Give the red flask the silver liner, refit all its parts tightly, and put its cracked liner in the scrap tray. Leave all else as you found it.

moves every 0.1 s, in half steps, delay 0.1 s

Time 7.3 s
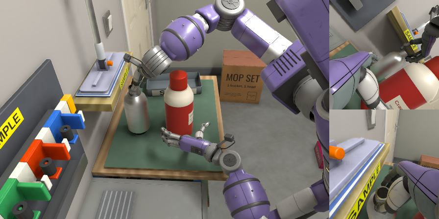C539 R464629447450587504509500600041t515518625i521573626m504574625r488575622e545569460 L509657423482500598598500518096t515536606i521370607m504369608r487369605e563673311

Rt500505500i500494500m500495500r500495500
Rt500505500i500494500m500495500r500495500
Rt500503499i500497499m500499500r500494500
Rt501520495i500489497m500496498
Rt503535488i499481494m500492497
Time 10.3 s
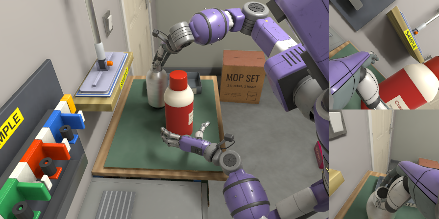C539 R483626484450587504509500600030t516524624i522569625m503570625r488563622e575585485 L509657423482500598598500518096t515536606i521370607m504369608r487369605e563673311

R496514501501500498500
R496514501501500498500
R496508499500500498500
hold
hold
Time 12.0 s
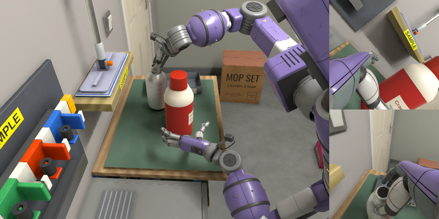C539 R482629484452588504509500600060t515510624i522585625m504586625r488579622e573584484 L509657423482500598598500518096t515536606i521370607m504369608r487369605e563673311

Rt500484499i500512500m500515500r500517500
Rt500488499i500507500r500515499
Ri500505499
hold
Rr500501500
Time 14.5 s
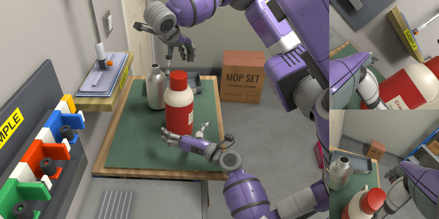C539 R504607445500600500554500584096t516488623i522606624m504606625r488607621e557552455 L509657423482500598598500518096t515536606i521370607m504369608r487369605e563672311

hold
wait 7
R500514502500510500500 L498498515t500497504i500504504m500504504r500504504
R500530502500522500500 L496496532t500491508i500505504m500510508r500505505
R500548502500530500500 L493496547t500491508i500506505m500505505r500506505
R500554502500534500500 L490496552t500497502i500506504m500505504r500507505e485492549
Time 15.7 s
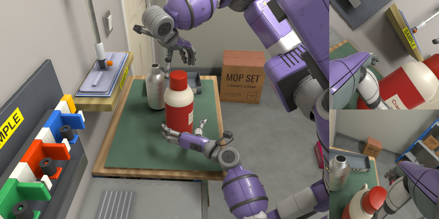C539 R504611445500600500563500578096t516488623i522606624m504606625r488607621e555553455 L508656428483500598598500517096t515531612i521374611m504376614r487373609e562672315

R500548502500532500500 L490494552t500499500i500505504m500503502e483488548
R500538500500532500500 L491494548500502498500e480484542
R502522501500556500500 L494496543t500499501e476478535
R502508501500586500500 L494498534500500500500t500499501e472476528
R502502501500602500500 L495498528t500499501e476480520
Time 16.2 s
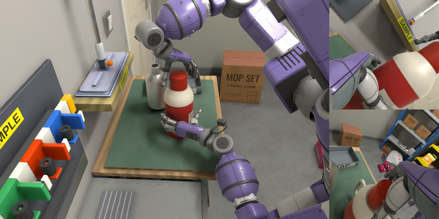C539 R504621445500600500589500546096t516488623i522606624m504606625r488607621e550557454 L506655440483500599599500517096t515528614i521380615m504379616r488379613e558669326

R504500501500604500500 L497500519t500501500i500502501m500501501e483486515
R506500500500600500500 Lt500496502i500504502m500503501e491492506
R506498500500604500500 L500502502t500499500i500499500m500500501
R504500499498602500500 Li500498499m500499500
R501500498498602500500 L500500500
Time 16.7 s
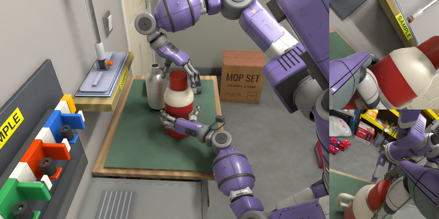C539 R505621445500600500589500454096t516488623i522606624m504606625r488607621e551560458 L506655444483500599599500517096t515525615i521381616m504380617r488379613e554666330

R503500497500602500500 Lt500501500
R503498497500604500500
R503498497500602500500
R501500498500596500500
R501500498498562500500
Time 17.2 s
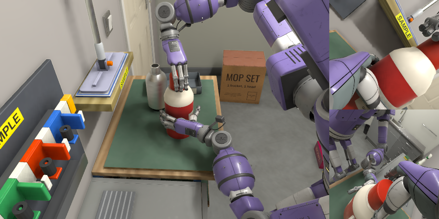C539 R506621445500600501507501400096t516488623i522606624m504606625r488607621e571557469 L506655444483500599599500517096t515526615i521380615m504380617r488379613e554666330

R501500498498524500500
hold
hold
hold
hold
hold
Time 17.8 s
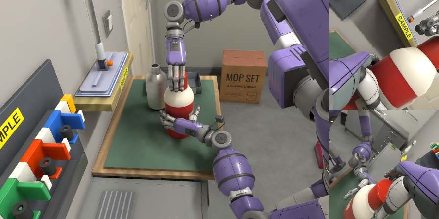C539 R506621444500600500497500400096t516488623i522606624m504606625r488607621e574557470 L506655444483500599599500517096t515526615i521380615m504380617r488379613e554666330

hold
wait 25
R498512500 Lt500497502i500504503m500505503r500504503
R498526500 Lt500495503i500505504m500506504r500505503
R498532500 Li500505504m500506504r500505503
R498530500 Li500506504m500505504r500505503
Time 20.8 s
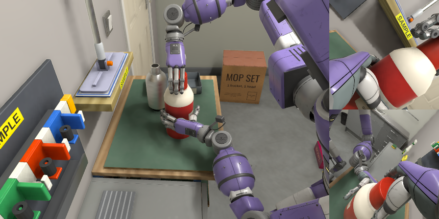C539 R506624444500600500497500400096t516488623i522606624m504606625r488607621e573558471 L506655444483500599599500517096t515523617i521384618m504385620r488383616e554666330

R498518500 Lt500498501i500508504m500506503r500504503
Lt500498501i500508504m500506503r500504503
R500500500 Lt500497502i500502501m500506502r500504503
Lt500497502m500505501r500505503
Lt500495503m500505501r500506502
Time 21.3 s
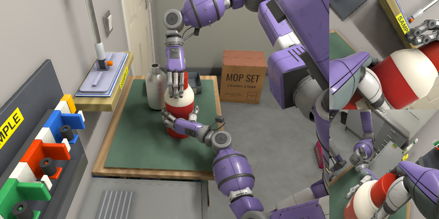C539 R505628444500600500497500400096t516488623i522606624m504606625r488607621e572559471 L505655443483500599599500517096t515518620i521389622m504393625r488391621e554666329

Lt500495503m500500501r500507501
Lt500495503m500499500
Rt499516501i500498500m500486500r500490501 Lt500491502i500507502m500503500r500501500
Rt498526503i500495502m500482501r499482503 Lt501474505i500516505m500509501r500505501
Rt499530501i500493501m500483500r499482502 Lt501459503i499524505m500515501r500508502
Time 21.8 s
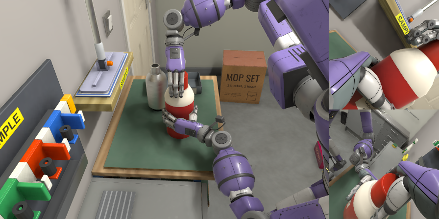C539 R505628445500600500497500400088t515498625i521604625m504597626r488600622e572559471 L505655444483500599599500517096t515514622i521392623m504393625r488393621e554666330

Rt501528498i500493501m500491499r500484500 Lt501457502i499525505m500516501r500510502
Rt502538495i500495501m501491499r501489499 Lt501456502i499525505m500516501
Rt499536495i500493501m501487498r501492498
Rt497535495i500492501m501485498r501492498 Lr501510502
Rt496535494r501490498 Li500525505
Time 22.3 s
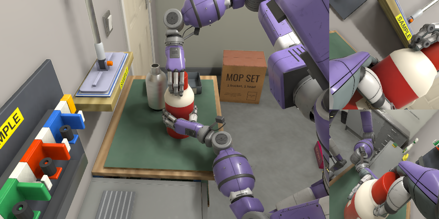C539 R505627445500600501497500400069t513509626i522594626m504591626r487582623e572559471 L505655443483500599599500517096t515512623i521393623m504394625r487394621e554666329

Rt496535494i500497500r501487497
Rt496536494r501484497
Lt500458501m500518501
Rt503535495i500497500r501495500 L499500504
Ri500496500r502493499
Ri500495500r503490499
Rt501535495i500494500r503487498 Lt499459501
Ri500495500r503484497
Rt499536494r503484497
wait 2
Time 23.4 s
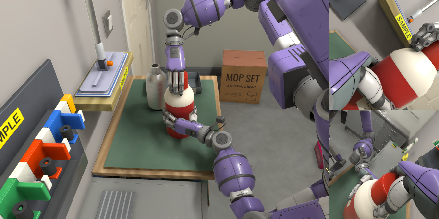C539 R505627445499600500496500400068t513507626i522591626m504590625r488579622e572559471 L506655443483500599599501517096t515511623i521392623m504393625r488393621e555666329

R501510498500488498500
R501516498500474498500 Lt498460501r501512503
R504518499500462498500
R504516499500452498500t496537494r499498500
R506516500501446498500t491537494
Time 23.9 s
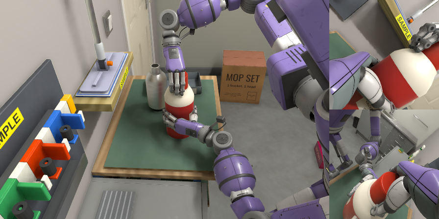C539 R505628445498600500514500401068t520507626i521592626m503589625r487577622e569560471 L506655443482500598598501518096t515511623i521392623m504393625r488393621e555666330

R506516500501442496500t486538493
R506516500501436496500t486537493r503499499
R504516501500428498500t487537493r505497499
R502516500500418498500t489537492r506493499
R498516499501418498500
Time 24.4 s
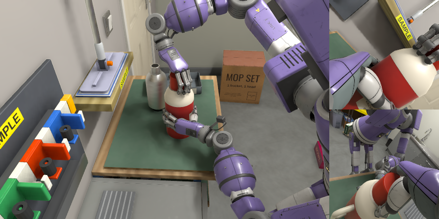C539 R505628445499600499564501423068t509508625i523592625m504591625r487582622e558562466 L506655443482500598598500518096t515511623i521392623m504393625r488393621e555666330

R498516499501444498500
Rt509535495r498493500
Rt513534496
Rt516534496 Lt498461501
R502514500501498498500r500495500
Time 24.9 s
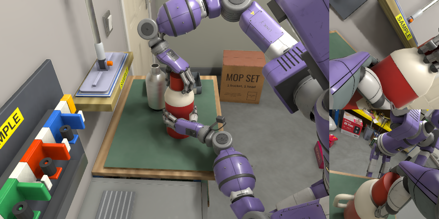C539 R505628445499600499585500447069t512508625i522592625m504591625r487581622e551563461 L506655443483500599599500517096t515511623i521392623m504393625r488393621e555666329

R502510501501486498500t510534495r500496500
R503506503501470498500t504534495r500496500
R503506503501442498500 Lm501519502r500513503
R501506504501416498500
R500506502501402498500
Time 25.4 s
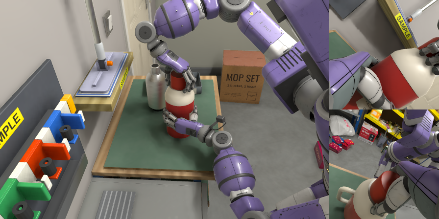C539 R505627445499600500597501475068t521509626i521593625m503590625r487578622e549562459 L506655444483500599599501517096t515511623i521392623m504393625r488393621e555666330

R499506502501400498500
R499506502500400500500
R499506504500398500500
R497506503502398500500
R495506503502402500500 Lt498462501r501513503
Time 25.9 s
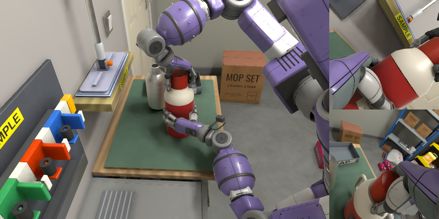C539 R505627445500600499580501560068t520509626i521594625m502591625r487579622e549559455 L506655444483500599599500517096t515511623i521392623m504392625r487393621e554666330

R496508501502400500500
R496508501500400500500t497533495e540502537
R496508501500398500500t493534494r500495500e545510549 Lt496463501r501512503
R494508501500400502500t490534494e551518555
R496506499500402502500r500493499e559528562
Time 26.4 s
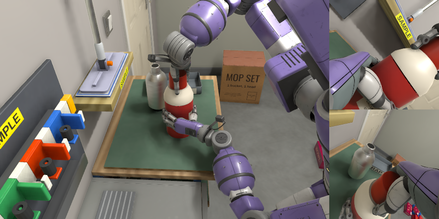C539 R505627444500600500503500600068t514510626i521594625m503592625r486580623e558557462 L505655444483500599599500517096t516511623i521392623m504392625r487393622e554666330

R498506499500402500500t497534494
R498506499500400500500t503534494i500495500r501491499
R500506500500398500500
R500506498500398500500 Lt495464501m501520501r501513503
R500506498500402500500
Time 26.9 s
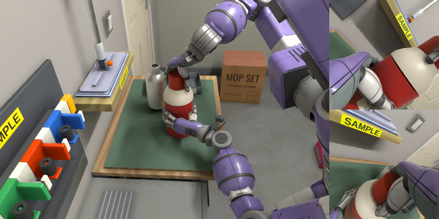C539 R505627444501600500424501565068t510510625i522593625m503592625r485581623e575570480 L505655444483500599599500517096t516511623i521392623m504392625r488393622e554666330

R498506499498400500500
R498508499498400500500
R500508498499400502500
R500508498499404502500
R498508499498440500500
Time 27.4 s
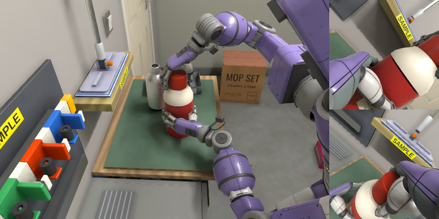C539 R505627444500600500402500482068t510509625i522593625m503592625r485581623e585604490 L505655443482500598598500518096t516511623i521392623m504392625r488393622e554666330

R497508497500474500500
R497508497 Lt494464501r501514503
hold
Rt504526497i500497500m501489499r501494499
R497504497t501509500i500499500m500496500r500498500
R497500497t499500500i500501500m500501500r500501500
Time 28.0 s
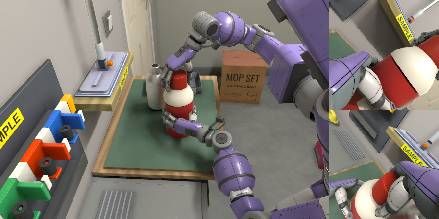C539 R505627444500600501406501465068t510509625i522593625m503591625r485581623e585608490 L505655443482500598598500518096t515511623i521392623m504392625r488393622e554666330

Rt500499500i500502500m500502500r500502500
Ri500503500m500503500r500503500
Rt501500501i500503500m500503500 Lt493465501
R500496500498502500500
R500478498498516500500t501503501r500501500
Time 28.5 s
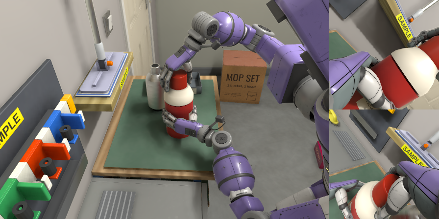C539 R505627444500600500407500464077t509503625i522596625m503594625r484583623e585607490 L506655444483500599599500517096t514511623i521392623m504392625r488393622e554666330

R499462496500534500500
R497470497502562500500t501503500
R498490499500588500500t501500500i500501500r501502500e495410489
R496500501500600500500t503496499i499500500m501501500r502506499e484388475
R496500501500602500500t503494499r502511499
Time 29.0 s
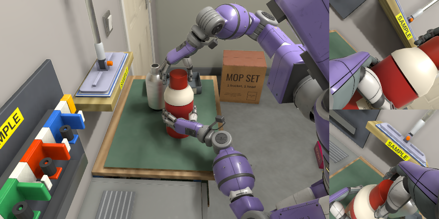C539 R505621444501600500400501506075t510506626i522597625m503595625r485585623e585592489 L506655444483500599599500517096t514511623i521392623m504392625r488393622e554666330

R496498501500602502500t503494499i500499500r502510499 Lt496465501r501515503
R496500501500602502500t502496499
R497500503498602500500
R497500503498604500500e430432425
R497500503500602502500t501499500
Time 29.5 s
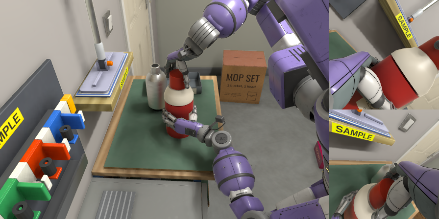C539 R504621444501600500445501584082t514499624i521596625m504596625r487596622e573561473 L505655444483500599599500517096t514511623i521392623m504392625r488393622e554666330

R499500504502602500500
R499500504500602500500
R499500504500604500500
R501500504500600500500
R503500503500600500500 Lt497465502
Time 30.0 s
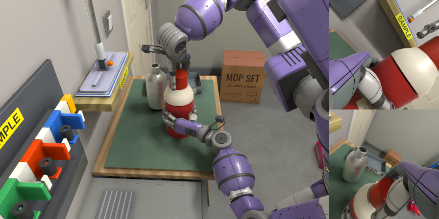C539 R504621445500600499536500593083t515498624i521596625m504596625r487596621e557553456 L505655444483500599599500517096t514511623i521392623m504392625r488393622e554666330

R503500503500600500500
R503500503500602500500e472528503
R503500503500602500500e482536519
R505502503500600500500
R504502501500600500500
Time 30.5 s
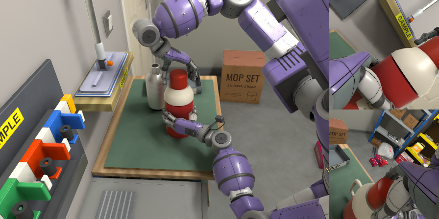C539 R504621445500600500596500526083t515498624i521596625m504596625r487596621e549558454 L505655444483500599599500517096t514511623i521392623m504393625r488393622e554666330

R504500499500602500500
R504500501500602500500
R504500499500602500500
R504500499500602500500
R503500497500602500500 Lt498465502m500520501
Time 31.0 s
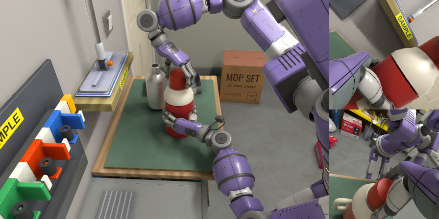C539 R505621445499600500579501439083t515498624i521596625m504596625r487596621e554560461 L505655444483500599599500517096t514511623i521392623m504393625r488393622e554666330

R503500497500600500500
R503500495498600500500
R501498496498600500500
R501498496500596500500
R500498498500562500500
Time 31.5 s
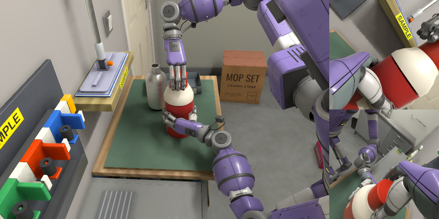C539 R506621444500600500499500400083t515498624i521596625m504596625r487596621e573556469 L505655444483500599599500517096t515511623i521392623m504393625r488393622e554666330

R500500500
hold
R500500500500500500500
R500500500
hold
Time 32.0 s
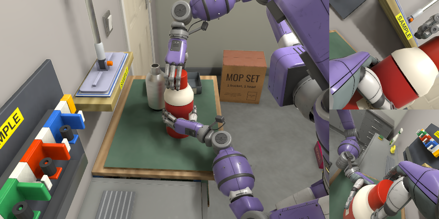C539 R506621444500600500471500404083t515498624i521596625m504596625r487596621e580553469 L505655444483500599599500517096t514511623i521392623m504393625r488393622e554666330

hold
hold
Rt500505500i500493500m500495500r500495500 Lt499465502r500516503
hold
Rt500505500i500493500m500495500r500495500
Rt500505500i500493500m500495500r500495500
